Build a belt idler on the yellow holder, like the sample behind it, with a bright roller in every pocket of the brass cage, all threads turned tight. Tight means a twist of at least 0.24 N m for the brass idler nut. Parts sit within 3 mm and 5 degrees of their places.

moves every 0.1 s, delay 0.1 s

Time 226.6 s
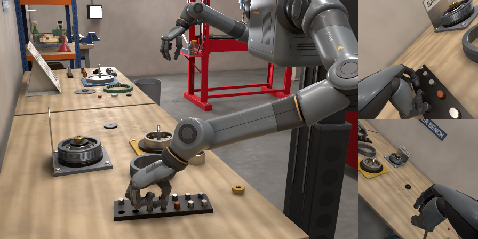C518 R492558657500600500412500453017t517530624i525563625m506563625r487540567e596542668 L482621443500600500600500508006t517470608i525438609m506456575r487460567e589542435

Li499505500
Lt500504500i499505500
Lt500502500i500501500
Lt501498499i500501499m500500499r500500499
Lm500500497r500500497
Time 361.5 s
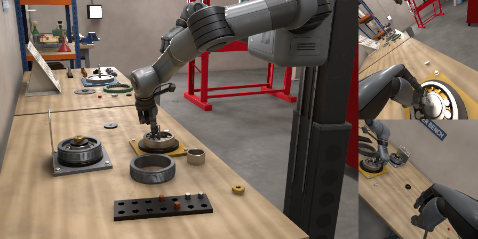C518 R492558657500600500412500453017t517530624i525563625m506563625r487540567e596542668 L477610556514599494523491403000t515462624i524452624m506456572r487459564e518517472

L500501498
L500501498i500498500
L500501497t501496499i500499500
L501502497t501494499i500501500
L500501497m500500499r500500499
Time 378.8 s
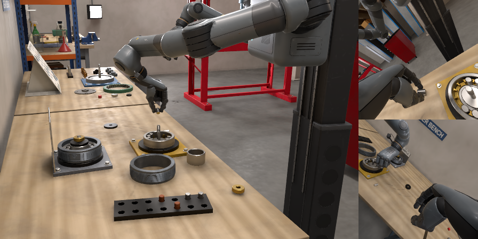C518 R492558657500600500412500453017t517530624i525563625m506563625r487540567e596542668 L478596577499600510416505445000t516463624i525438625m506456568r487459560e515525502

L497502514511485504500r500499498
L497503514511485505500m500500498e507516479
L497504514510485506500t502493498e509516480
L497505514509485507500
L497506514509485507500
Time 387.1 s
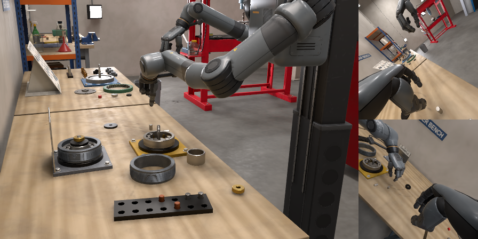C518 R492558657500600500412500453017t517530624i525563625m506563625r487540567e596542668 L471595601494597522522522405016t517476623i526431624m506456575r487460567e529550495

hold
hold
Lt500504501i500495502
Lt500515502i502483503
Lt500527500i502474501
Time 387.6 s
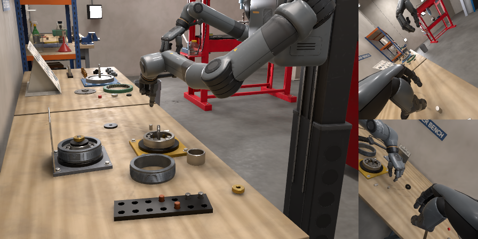C518 R492558657500600500412500453017t517530624i525563625m506563625r487540567e596542668 L471595600494597522522522405020t516479624i526427626m506456575r487460567e529550495

L500500500t501530497i503472497
Lt501523496i502481496
Lt500512498
hold
Lt500501500
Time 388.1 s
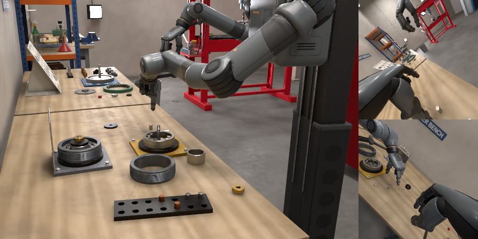C518 R492558657500600500412500453017t517530624i525563625m506563625r487540567e596542668 L471595601494597522522522405069t517512622i529396624m506456575r487460567e529550495

hold
L500498500
L500493500
L500488500
L499488500499500500500
L499494500497500499500t500497501i499508502
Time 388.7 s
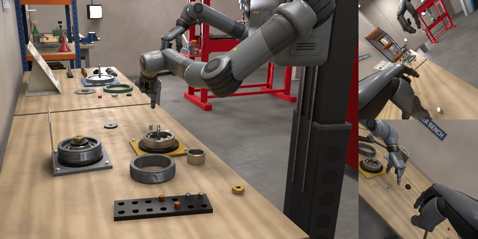C518 R492558657500600500412500453017t517530624i525563625m506563625r487540567e596542668 L471592601494597522522522405071t517513622i529395623m506456575r487460567e528549494

L499515501494499498500t500492502i499513502
L498536502491499498500t500489501i499515498
L498543502490499498500t500490501i499511495
L499539502490499498500t500490498i500510489
L500532501492499498500t500489492i499512487
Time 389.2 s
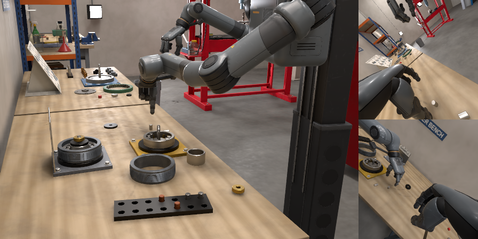C518 R492558657500600500412500453017t517530624i525563625m506563625r487540567e596542668 L471600601497599512524512404053t517503624i527411624m506456575r487460567e527548501

L500525500494499499500t500488486i499511490e499497515
L500517500t500489486i499510495e498496508
L500513500499499500500t500490491i499509498e498496505
L500507500t500489496i500506499e499498502
L500502500t500493499i500502499
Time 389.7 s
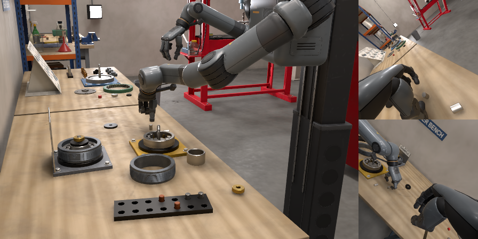C518 R492558657500600500412500453017t517530624i525563625m506563625r487540567e596542668 L470615601499600501525501403027t517485610i526428609m506456575r487460567e527547508

Lt500500499i500503499m500500499r500500499
Lt500502500i500501500m500500501r500499500
Lt500498500
Lm500500501
Lt500496500
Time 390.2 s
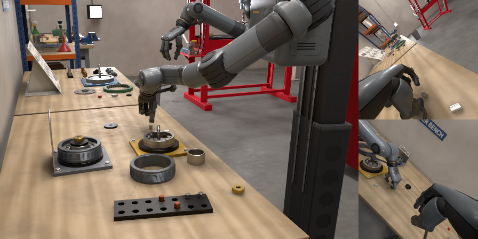C518 R492558657500600500412500453017t517530624i525563625m506563625r487540567e596542668 L470616601500600501526501403018t517479607i526433608m506456575r487459567e527547508

L499503500t500499500i500502500m500500499r500501499
L497506501i500500501r500501500e497495506
L497507502t500499500e496493506
L498507501i500499500e497495505
L500508500e498497503
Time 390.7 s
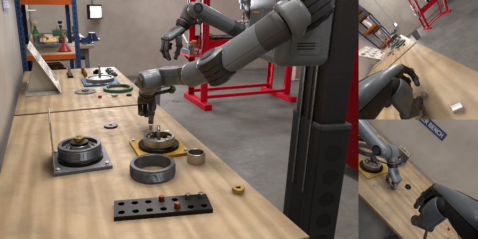C518 R492558657500600500412500453017t517530624i525563625m506563625r487540567e596542668 L470618601500600501526501403014t517476608i526434609m506456574r487460567e526545510

L500507499e498497503
L500506499m500500501e498497502
L501504500e498498501
L500502500e498498501
hold
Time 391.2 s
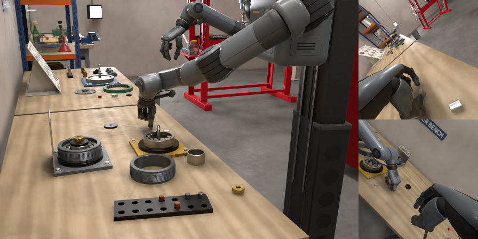C518 R492558657500600500412500453017t517530624i525563625m506563625r487540567e596542668 L469621601500600501526501403013t518475608i526433609m506456575r487460567e525543511

hold
Lt500498500i500502500
Lt500495500i500505500
hold
Li500505500
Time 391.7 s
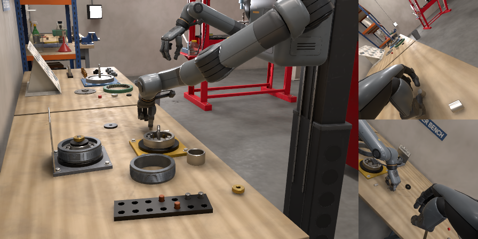C518 R492558657500600500412500453017t517530624i525563625m506563625r487540567e596542668 L469621601500600501526501403009t518472608i525436609m506456575r487460567e525543511

Li500505500
Lt500499500i500505500
Lt500498500i500505500
Lt500497500i500505500
Lt500496500i500505500
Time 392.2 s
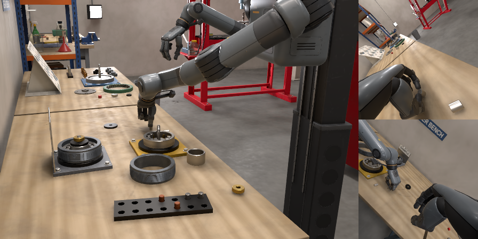C518 R492558657500600500412500453017t517530624i525563625m506563625r487540567e596542668 L469621601500600501526501403002t518468608i525444609m506456575r487460567e525543511

Lt500500499i500501500
Lt500498498i500502498m500500498r500499499
Lt501497498i500503497m500500497r500500497
Lt501495499i500504498
Lm500500497r500500497
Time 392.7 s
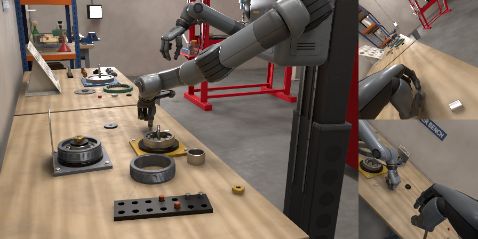C518 R492558657500600500412500453017t517530624i525563625m506563625r487540567e596542668 L469621601500600501526501403002t517469608i525445609m506456573r487460565e525543511

Lm500500497r500500497
Lm500500497r500500497
Lm500500497r500499498
hold
L500498500
L500495500e496495498
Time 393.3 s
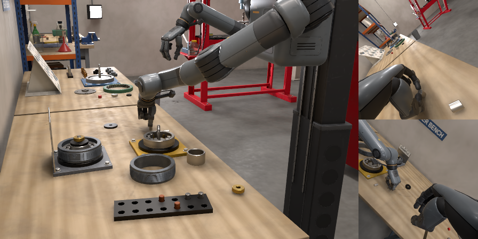C518 R492558657500600500412500453017t517530624i525563625m506563625r487540567e596542668 L469621601500600501526501403001t517468608i525445610m506456568r487459561e525543511

L500492500e493491496
L501491499e492491494
L500490499
L501491500
L500494500
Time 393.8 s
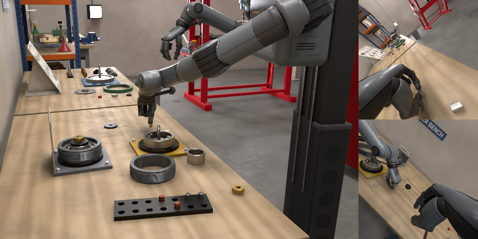C518 R492558657500600500412500453017t517530624i525563625m506563625r487540567e596542668 L469618601500600501526501403001t517468608i525445610m506456568r487459561e522540509

hold
L500499500
hold
hold
L500494500
L500486499499501500500
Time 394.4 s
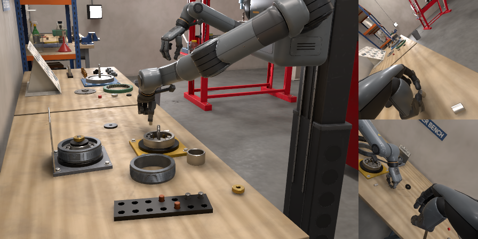C518 R492558657500600500412500453017t517530624i525563625m506563625r487540567e596542668 L469616601500600501526501403001t517468608i525445610m506456568r487459561e522539508

L501479497499506500500
L501476494500511500500
L502476489500515500500
L504479484500518500500
L505483480500519499500
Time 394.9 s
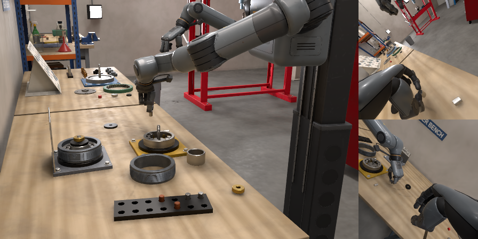C518 R492558657500600500412500453017t517530624i525563625m506563625r487540567e596542668 L470604598499600500509500400001t517468608i525445610m506456568r487459561e519535503

L505487477500519499500
L505490475500519499500
L506492475500519500500e498494487
L506494474500519500500
L505496473500519499500
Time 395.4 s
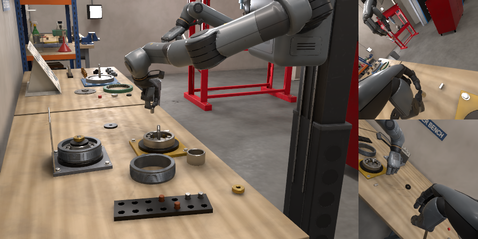C518 R492558657500600500412500453017t517530624i525563625m506563625r487540567e596542668 L473598586499600501474500403001t517468608i525445610m506456568r487459561e517531496

L506499473500519499500
L506500473500518499500
L506502473499518499500
L505504473499518500500
L506505473499519500500
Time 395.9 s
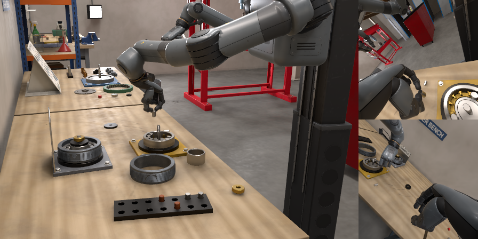C518 R492558657500600500412500453017t517530624i525563625m506563625r487540567e596542668 L476598573500600501446501416001t517468608i525445610m506456568r487459561e517531490

L506507474500519499500
L505510477500518499500e499498501
L504514480499517500500
L502515487499512500500
L501514495
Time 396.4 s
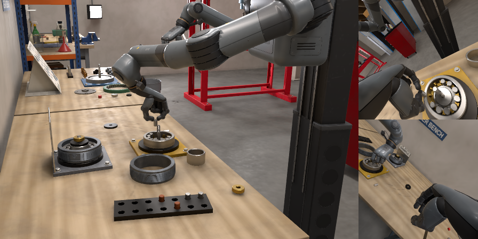C518 R492558657500600500412500453017t517530624i525563625m506563625r487540567e596542668 L479603559500600501419500441001t517468608i525445610m506456568r487459561e518531489

L500509499500502500500
hold
L500500499499500500500
hold
hold
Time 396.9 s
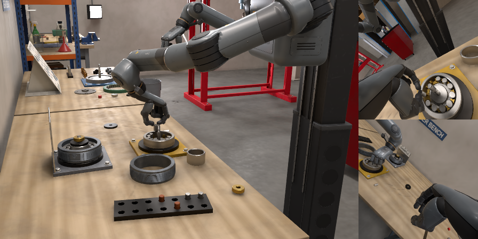C518 R492558657500600500412500453017t517530624i525563625m506563625r487540567e596542668 L479606558500600500418500443001t517468608i525445610m506456568r487459561e518532492

L501502499502500501500
L501503497504500502500
L501505496505500502500
L501505498505500502500
L500505500505499502500
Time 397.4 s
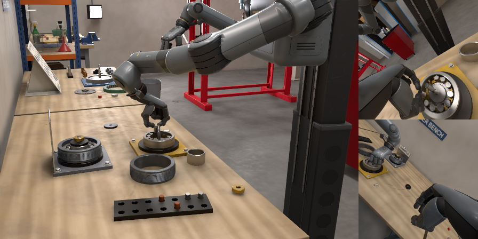C518 R492558657500600500412500453017t517530624i525563625m506563625r487540567e596542668 L479608558498600505418501443001t517468608i525445610m506456568r487459561e519534488

L500504503
L499504504
L499503503
L499503501
L500503500
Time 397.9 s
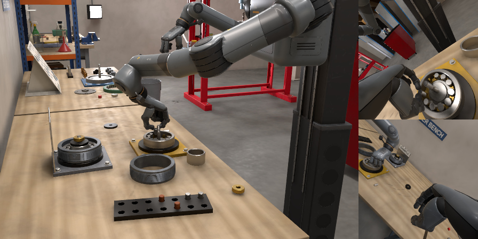C518 R492558657500600500412500453017t517530624i525563625m506563625r487540567e596542668 L479610559496600509418502443001t517468608i525445610m506456568r487459561e520535488

L500503500
L500503500498501499500
L500503500496500498500
L499503501495500498500
L499504501494500498500
